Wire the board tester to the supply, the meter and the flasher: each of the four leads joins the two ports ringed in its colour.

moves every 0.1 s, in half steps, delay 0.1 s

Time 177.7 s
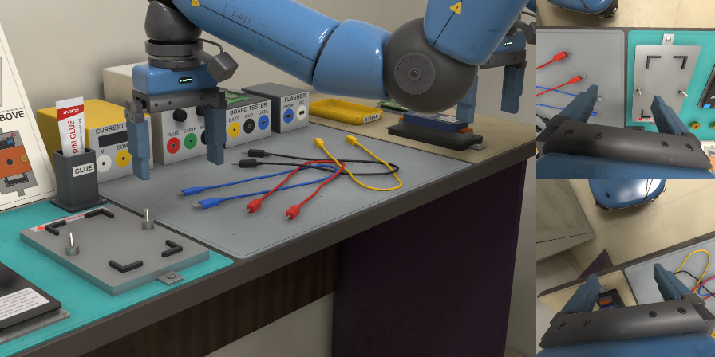C519 R586574544500600500418500443094e647540499 L471574478500600500418500443094e541534443

hold
B502498500
B509494500
B517488500
B524482500
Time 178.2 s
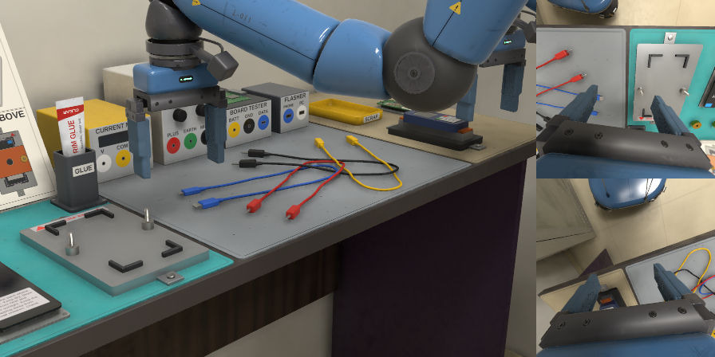C519 R586573547500600501418500443094e647540504 L471574481500600501418500443094e541534447

B527479500
B528479500
B527480500
B522484500
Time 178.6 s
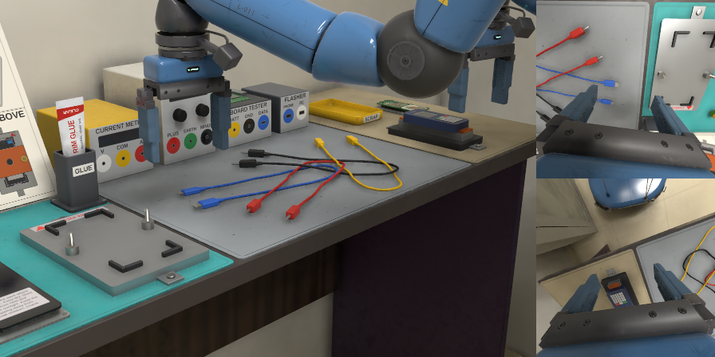C519 R587574565500600500418500443094e648540519 L472574499500600500418500443094e541534463

R500496493 B514490501
B505496501
hold
hold
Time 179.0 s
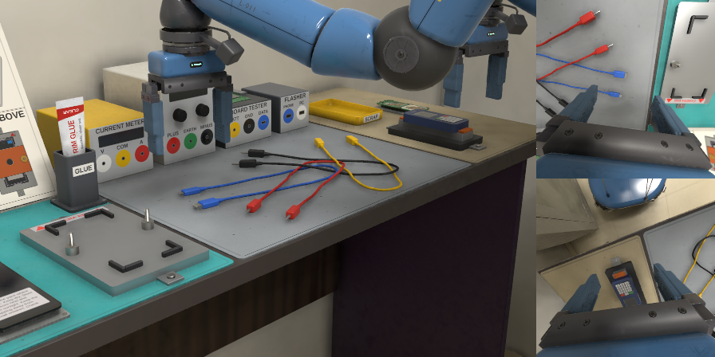C519 R587574569500600500418500443094e648540524 L472574503500600500418500443094e541534467

hold
hold
L501500504
hold
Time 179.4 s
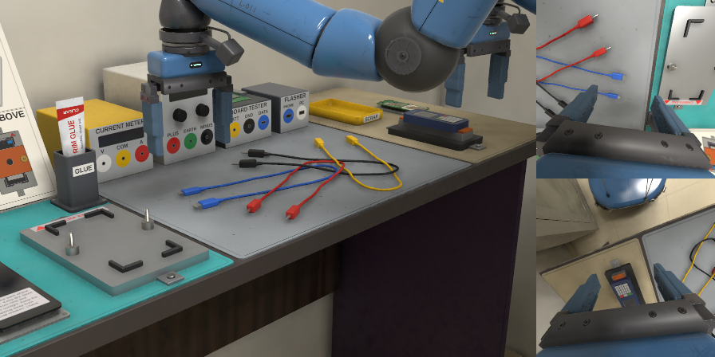C519 R587574568500600500418500443094e648540523 L472574502500600500418500443094e541534467

hold
hold
hold
L509498508504498502500
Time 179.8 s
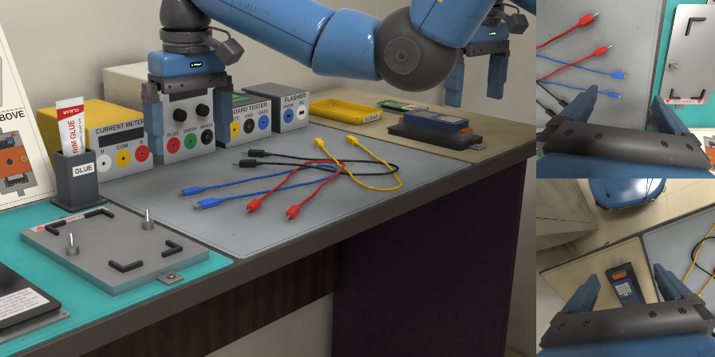C519 R587574568500600500418500443094e648540524 L472574502500600500418500443094e542534467

L520498523506496505460
L535498544512492509460
L551496562517490512460
L565494574520488517460
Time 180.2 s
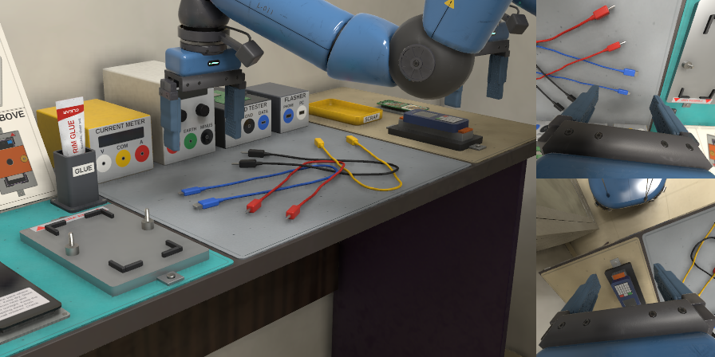C519 R587574568500600500418500443094e648540524 L479573511493599509421500439076e549537466

L573494580523486518460
L568494577523486518470
L555494566519488516500
L538496547513490510500
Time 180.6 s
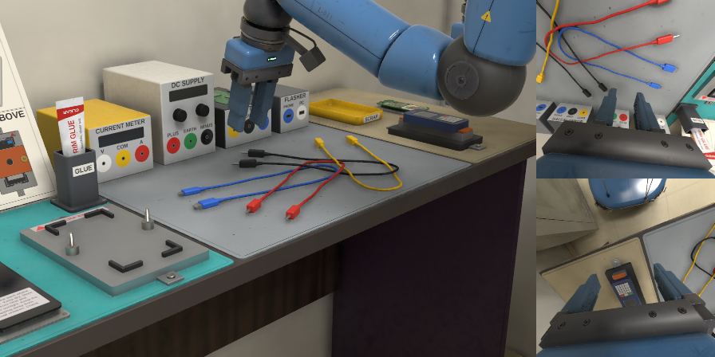C519 R587574568500600500418500443094e648540524 L494572528478595522428500431031e562541463

L523498528508494507500
L512500513505498504500
L502500503
hold
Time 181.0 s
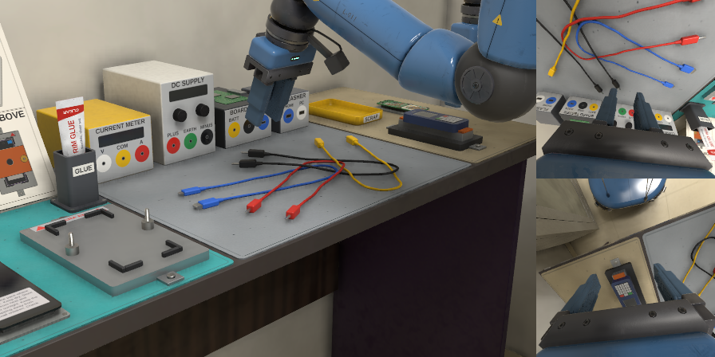C519 R587574568500600500418500443094e648540524 L497572532474593525430500429031e565541462

hold
hold
L500504513500494500500
L499510528500484500500
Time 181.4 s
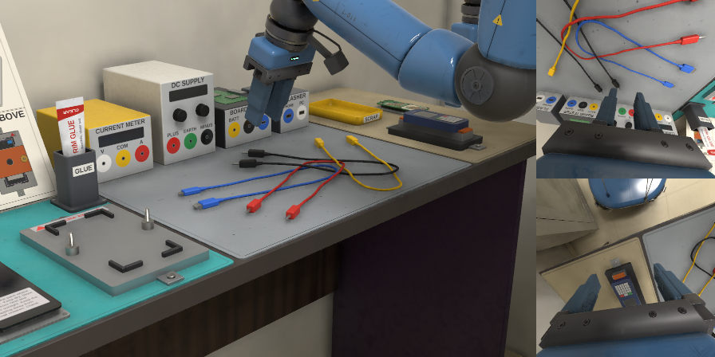C519 R587574568500600500418500443094e648540524 L497572533474593525431500427031e564541463

L497518550500470500500
L497528572500458500500
L494534589500450500500
L495538594500448500500
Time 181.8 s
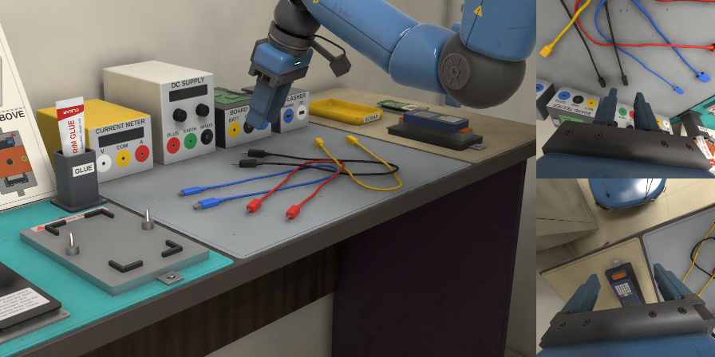C519 R587574568500600500418500443094e648540524 L495579551467593514461500408031e560538475

L498536577500456500500
L498530554500468500500
L499520528502482499500
L500512510503492500500
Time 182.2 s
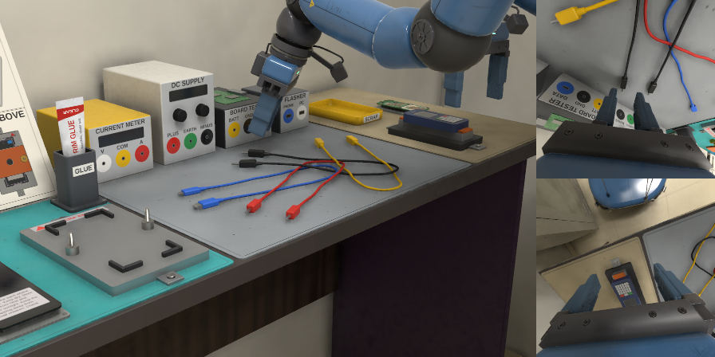C519 R587574569500600500418500443094e648540524 L494585561465593507480500402031e555531488

hold
hold
hold
hold
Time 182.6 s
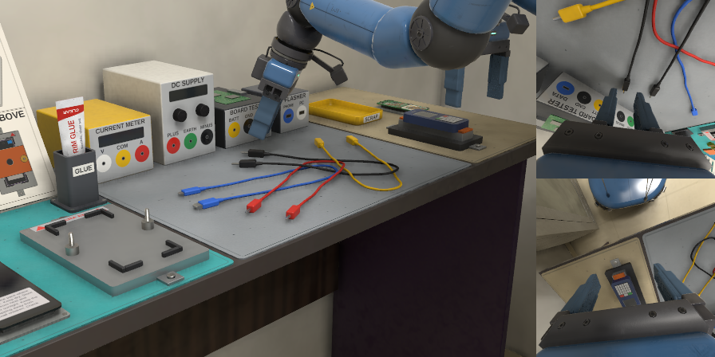C519 R587574568500600500418500443094e648540524 L495586561465593507481500402031e556531488

hold
L500506500500502500500
L499512498
L499522498499504498500
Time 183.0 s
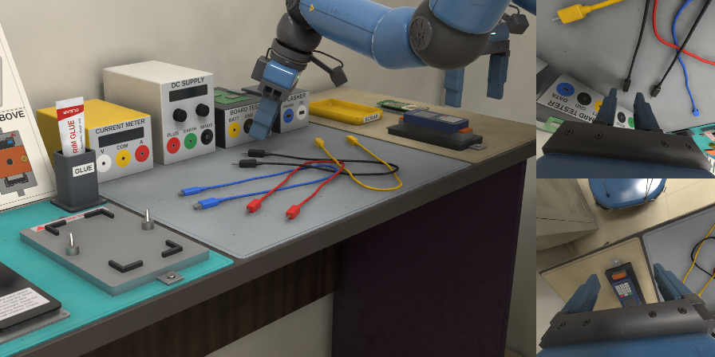C519 R587574568500600500418500443094e648540524 L494587561465593508480500402031e555531488

L500528500
L500526500500502500500
L500522500
L500516500
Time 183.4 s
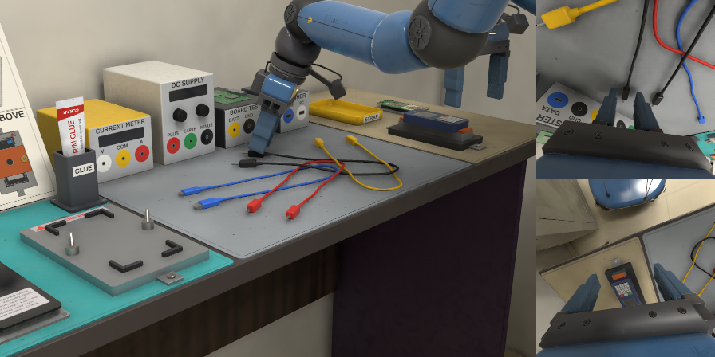C519 R587574568500600500418500443094e648540524 L494593561465594508478500402031e555531488

L500510500
hold
hold
L500498500500502500469
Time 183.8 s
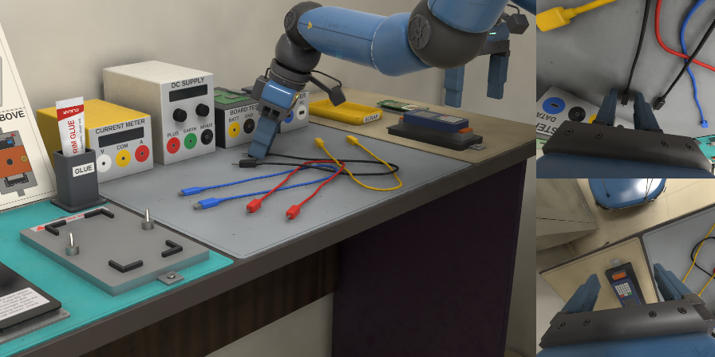C519 R587574568500600500418500443094e648540524 L494595561465593508478500402031e555531488

hold
hold
L500500497
hold
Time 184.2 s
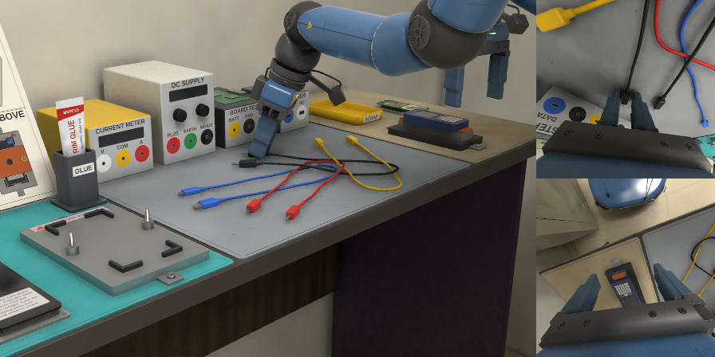C519 R587574568500600500418500443094e648540524 L494594561465593508478500403011e555531488

hold
L500500500
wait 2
L500492500
L500482500
L500468500
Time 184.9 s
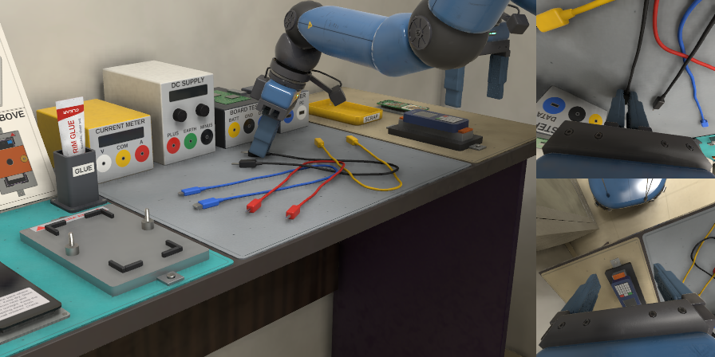C519 R587574568500600500418500443094e648540524 L494593561465593508478500403011e555531488

L501456502
L505450506500510500500
L508454514500522500500
L514468525500538500500
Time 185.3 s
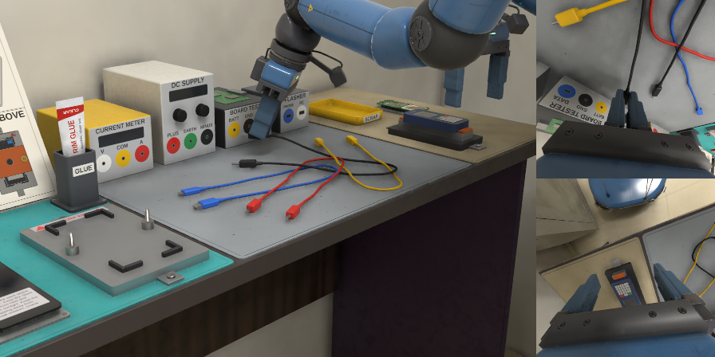C519 R587574568500600500418500443094e648540524 L495584562466593510472500404011e555532487

L518482534500552500500
L519496536500554500500
L514508535500548500500
L504522529500534500500
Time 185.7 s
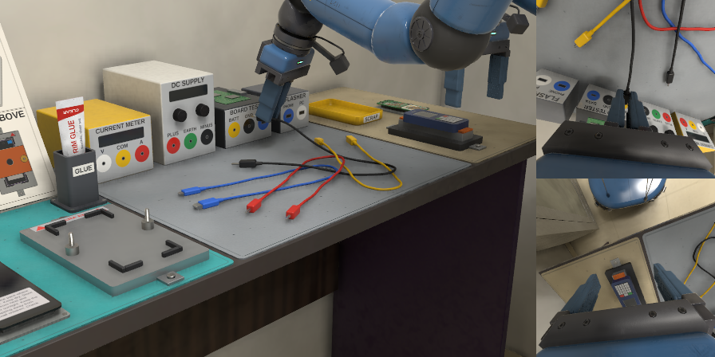C519 R587574568500600500418500443094e648540524 L499581569472593522439500420011e555531488

L497530522500520500500
L492528516
L491520512
L493510508
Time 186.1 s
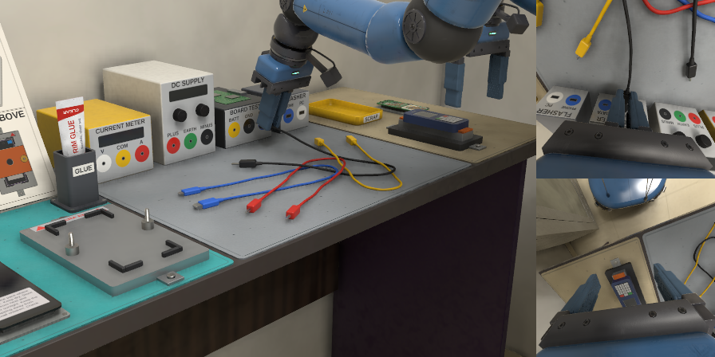C519 R587574568500600500418500443094e648540524 L498587574475594525429500429011e553529491

L495504504
L497500502
hold
hold
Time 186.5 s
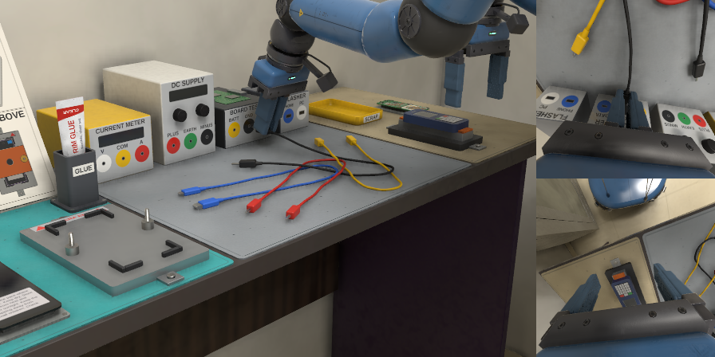C519 R587574568500600500418500443094e648540524 L497588575475593525430500429011e552528492

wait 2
L498500501500502500500
L497500502501502502500
L494498505
L493498508
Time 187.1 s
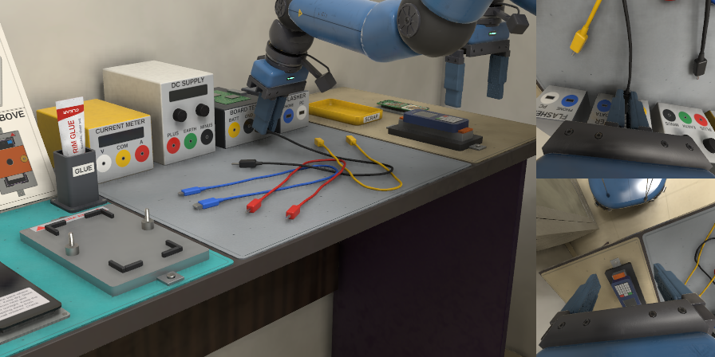C519 R587574568500600500418500443094e648540524 L496588576474593526429500430011e552528492

L488498511
L488500514
L485500516
L483500518
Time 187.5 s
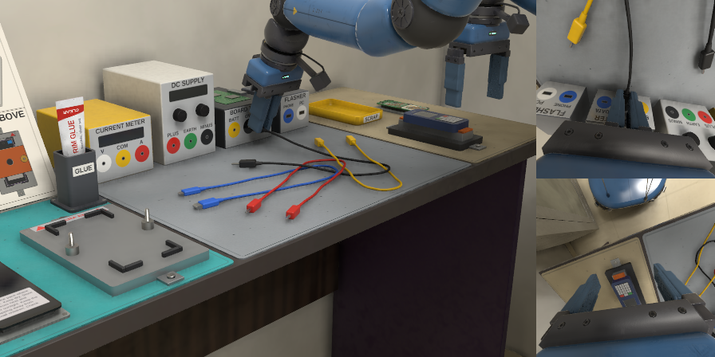C519 R587574568500600500418500443094e648540524 L494588578475593525429500430011e550525495

L483500518
L483500518
L485500516
L485500516504500502500
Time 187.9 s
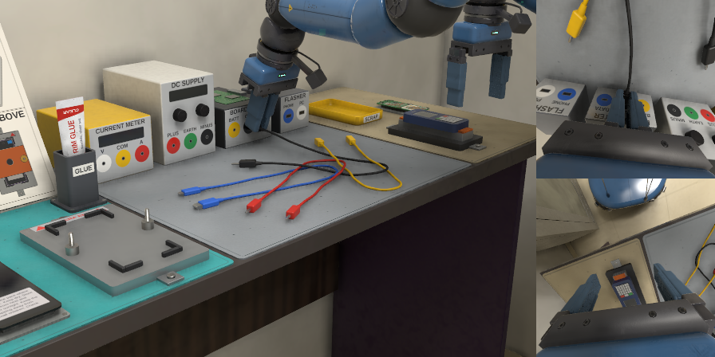C519 R587573568500600500418500443094e648540524 L493588579475594524429500430011e548523498

hold
hold
L490500510
L496500505
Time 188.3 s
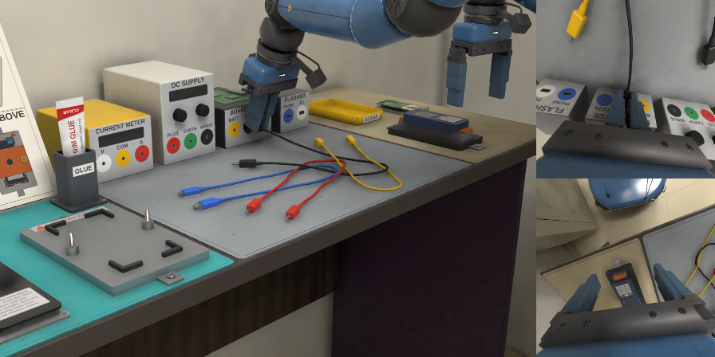C519 R587574568500600500418500443094e648540524 L493588579476594525429500430011e548523497

L502500499
L506500495
L506500495
hold
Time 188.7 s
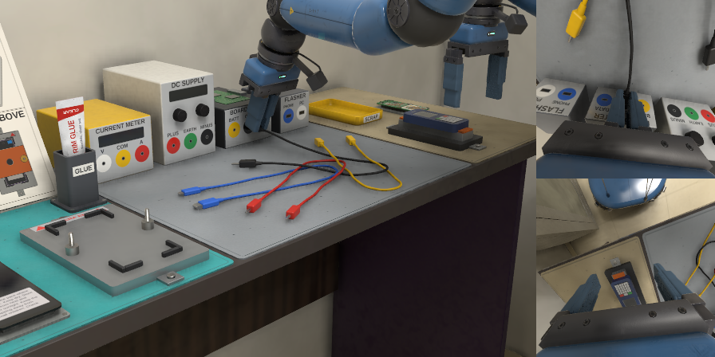C519 R586574569500600500418500443094e648540524 L493588579474593526429500430011e550526495

hold
L506498495499500498513
hold
hold
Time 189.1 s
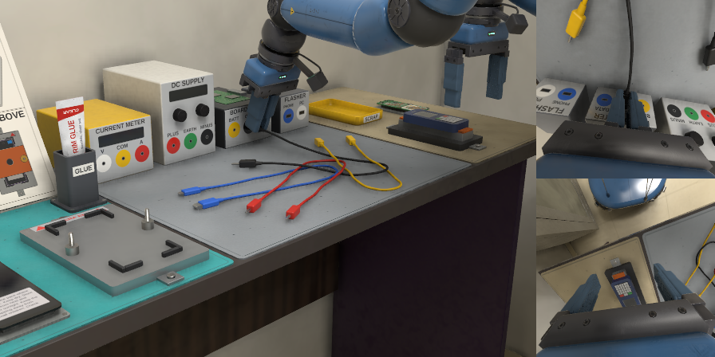C519 R586574569500600500418500443094e648540524 L493588579474593526429500430011e550525495

hold
hold
hold
hold
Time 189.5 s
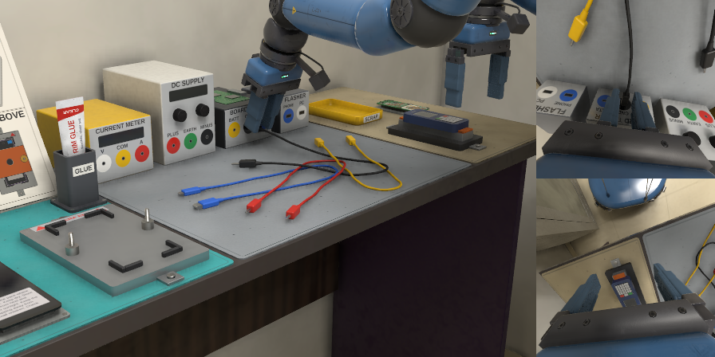C519 R587574568500600500418500443094e648540524 L494588578475593526429500430024e550526495

hold
hold
L502494496
L506486491
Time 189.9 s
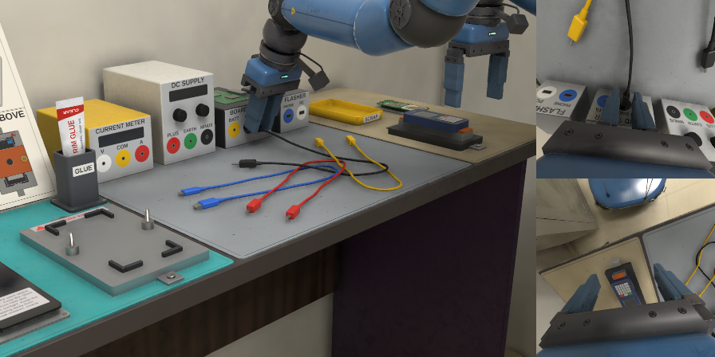C519 R587574568500600500418500443094e648540524 L494588578475593526429500430024e550526494

L511476482501498502500
L513470470501492502500
L506476448502476503500
L496484428505462506507
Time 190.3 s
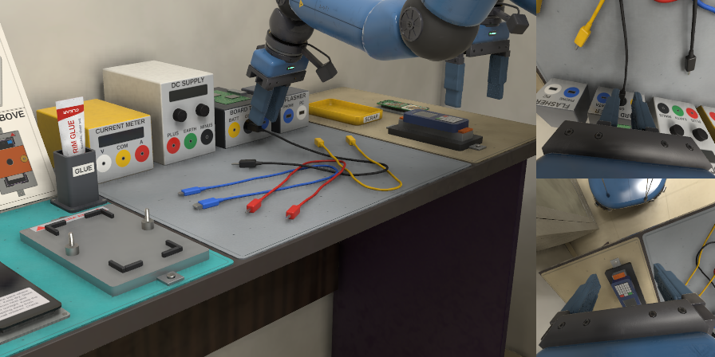C519 R587574568500600500418500443094e648540524 L496582571471593525435500424024e554531488

L486498408504448509500
L478508401506440511500
L480516417504448509500
L486518441503462508500
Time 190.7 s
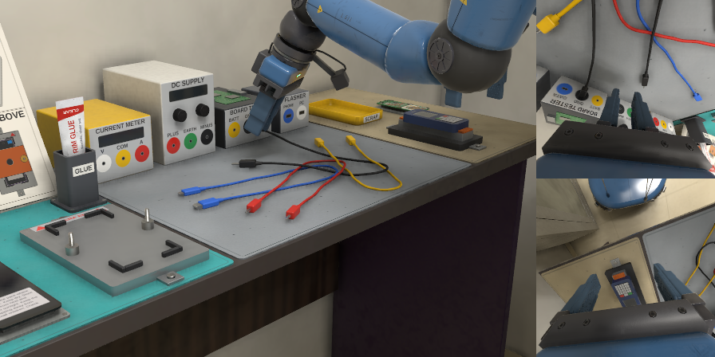C519 R587574568500600500418500443094e648540524 L493583551457589514470500405031e561537476

L492516466501478504500
L498512487
L499506498498498501500
hold
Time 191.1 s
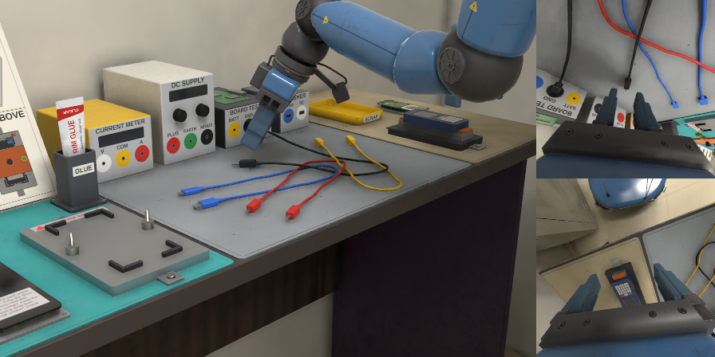C519 R587574568500600500418500443094e648540524 L492586547454588509480500402031e562538474

hold
hold
hold
L500504500
L497512500500498500500
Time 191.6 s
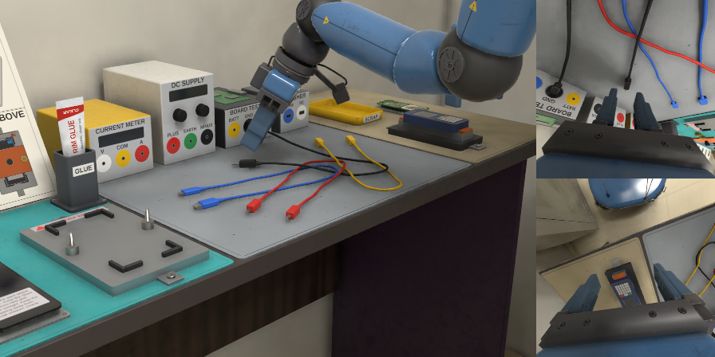C519 R587574568500600500418500443094e648540524 L492586547454588509480500402031e562538474

L497520500500496500500
L497526500
L499526498500498500500
L499522498
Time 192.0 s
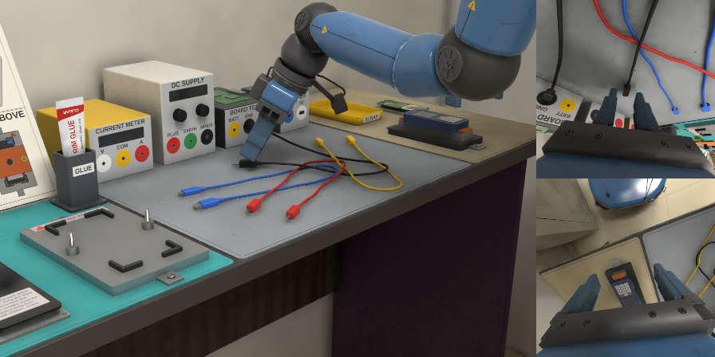C519 R587574568500600500418500443094e648540524 L491592546454588508482500402031e561538474

L500516500
L500508500
L500504500
hold
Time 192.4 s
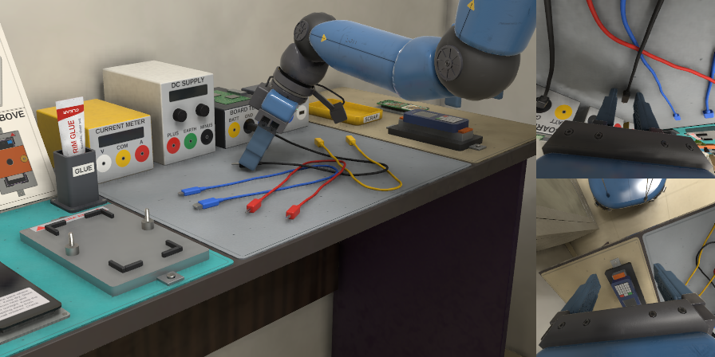C519 R587574568500600500418500443094e648540524 L491594546454588508482500402031e561538475

hold
L500498500500500500469
hold
hold
hold
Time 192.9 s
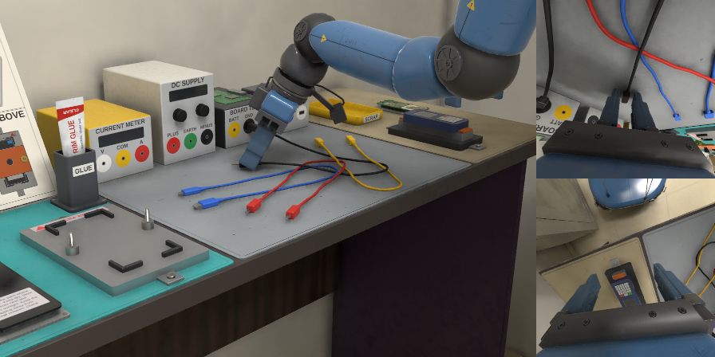C519 R587574568500600500418500443094e648540524 L491594546454588508483500402012e561538475

hold
hold
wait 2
L502492499
L502482499
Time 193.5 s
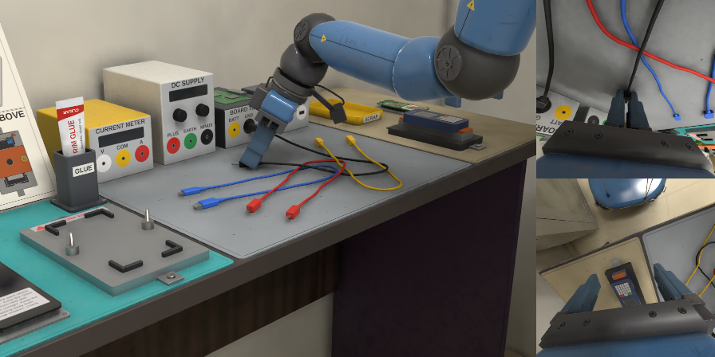C519 R587574568500600500418500443094e648540524 L491594546454588508482500402011e561538475

L500468500
L498454501500502500500
L495450506500512500500
L488456511500524500500
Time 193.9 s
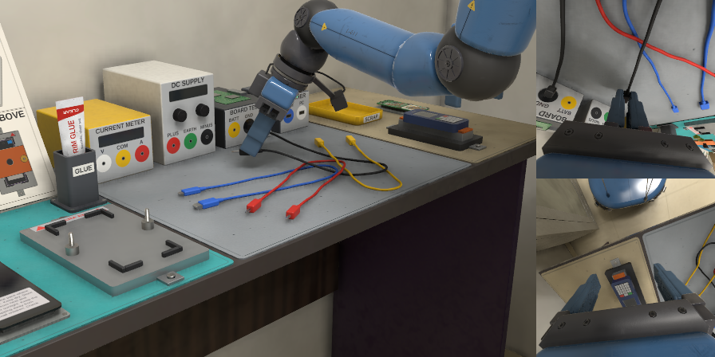C519 R587574568500600500418500443094e648540524 L491586547454588509480500402011e561538474

L479468518500540500500
L472482523500554500500
L470496527500558500500
L472508526500552500500
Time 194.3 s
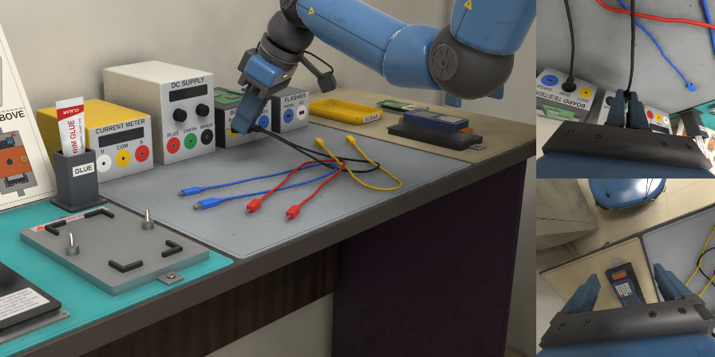C519 R587574568500600500418500443094e648540524 L486580551460588524449500414011e557537475

L477520522500538500500
L480530520500522500500
L485528516500510500500
L488520511
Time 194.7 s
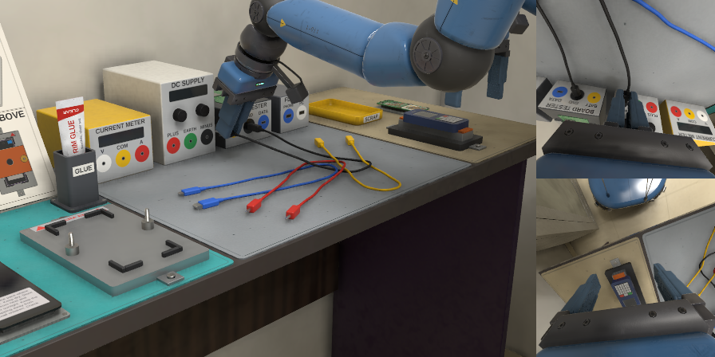C519 R587574568500600500418500443094e648540524 L480585556467588533430500429011e553535477

L493512508
L496504505
hold
hold
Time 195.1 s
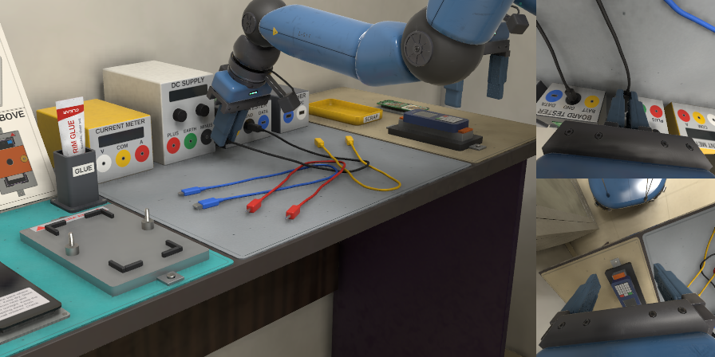C519 R587574568500600500418500443094e648540524 L479588558467588533429500429011e552534479

hold
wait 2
L498500501505500504500
L497502502508500507500
L495502504508500507500
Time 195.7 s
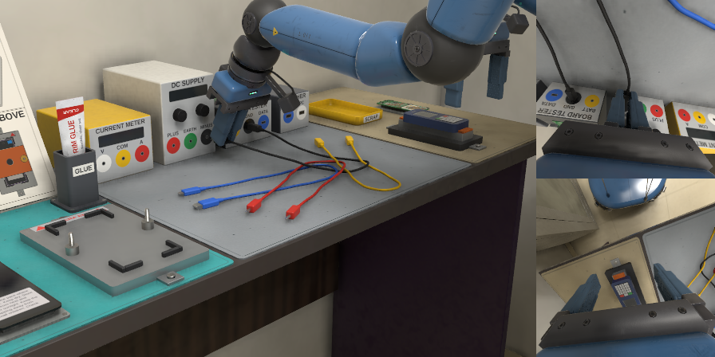C519 R587574568500600500418500443094e648540524 L479588558465587535429500429011e553535477

L490498507506500505500
L488498511
L486500515
L483500518
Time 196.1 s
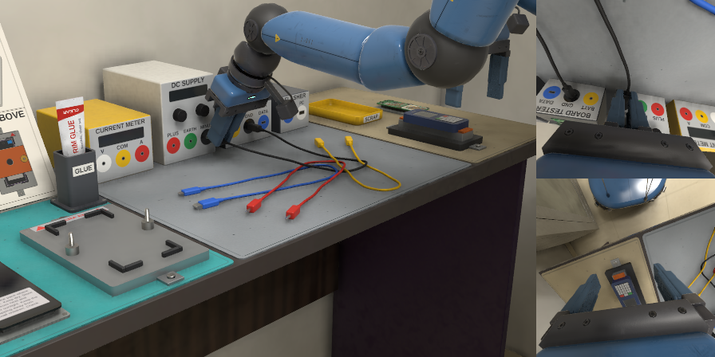C519 R587574568500600500418500443094e648540524 L477588560463585538429500429011e551534479

L482500519
L483500518
L483500518
hold
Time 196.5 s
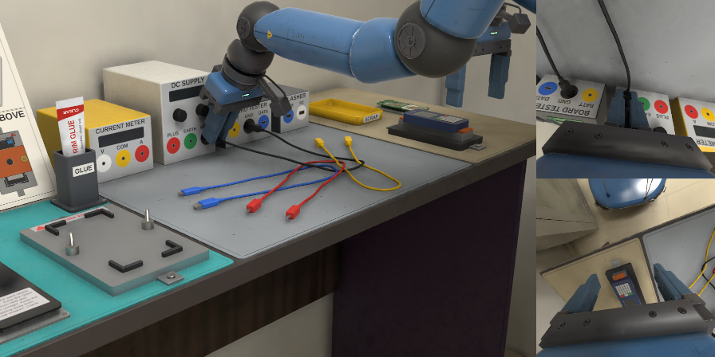C519 R587573568500600500418500443094e648540524 L475588562464585537429500429011e549532481

L484500515
hold
hold
L490500510
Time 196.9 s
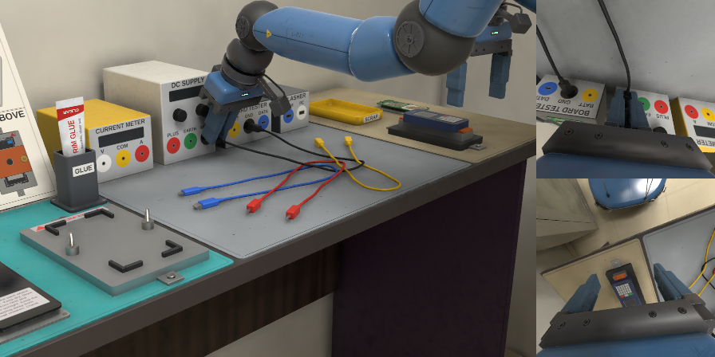C519 R587573568500600500418500443094e648540524 L475588562464586537429500429011e549532481

L495500504
L500500500
L505500496
L506500495
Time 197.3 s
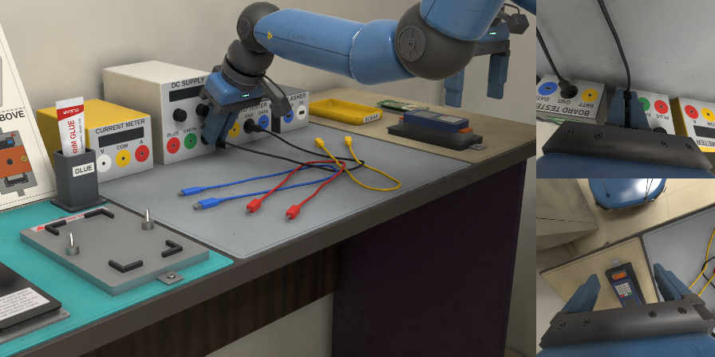C519 R586574569500600500418500443094e648540524 L475588562463585538429500429011e550533480

hold
hold
L506500495499500498513
hold
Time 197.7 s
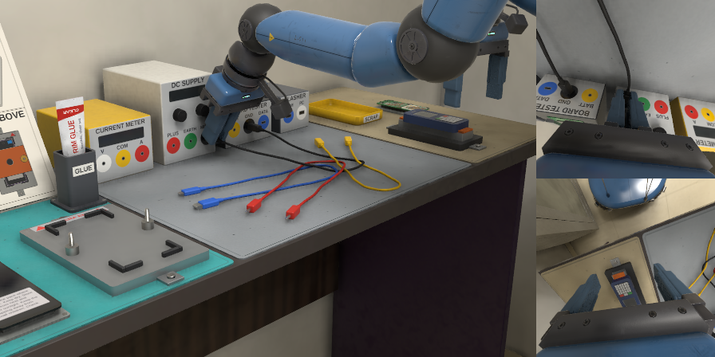C519 R586574569500600500418500443094e648540524 L475588562462584538429500429011e551534479

hold
hold
L502496499
hold
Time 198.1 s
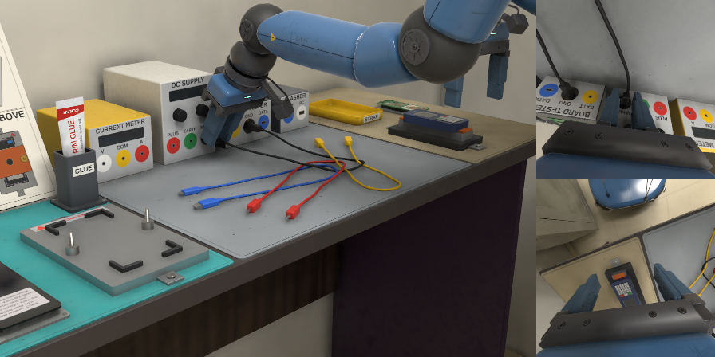C519 R587574568500600500418500443094e648540524 L476588561463585538429501429024e551534479

hold
hold
hold
hold
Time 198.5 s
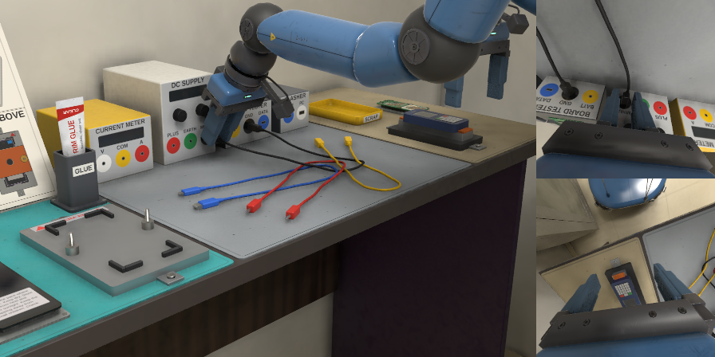C519 R587574568500600500418500443094e648540524 L476588561463585538429501429024e551534479

hold
hold
L503494498
L505488494
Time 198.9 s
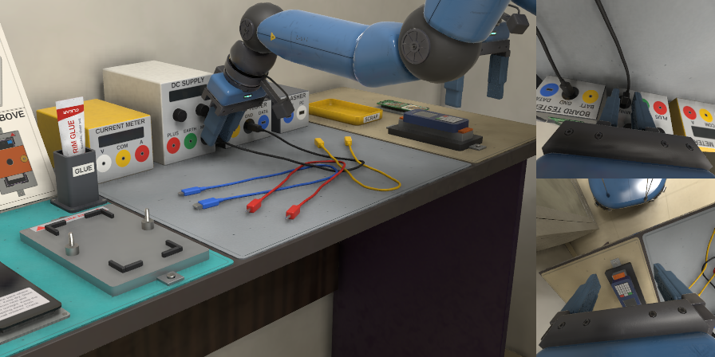C519 R587574568500600500418500443094e648540524 L476588561463585538429501429024e551534479

L513480490500502500500
L522472489498504501500
L539474496496510498500
L558478507496516495507
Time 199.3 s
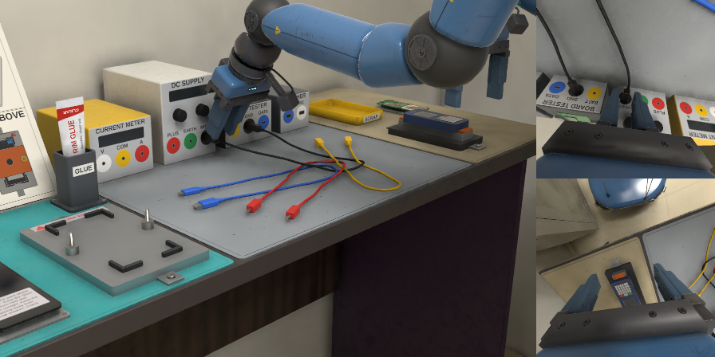C519 R587574568500600500418500443094e648540524 L480583559464585538428500431024e554536476

L577490522494526495500
L588500537491534494500
L595506544490538493500
L598508544488538494500
